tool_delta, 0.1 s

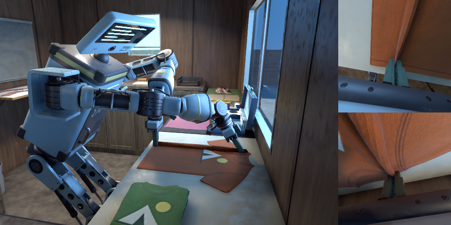R 313 437 964, 53 84 -11, 21 0 98, 4. L -65 440 1043, 1 100 0, -22 0 -98, 4. Base. Camera 1256, 0 27 96, 100 1 0

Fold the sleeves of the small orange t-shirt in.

R493500490500500500499 L500500489500500500496
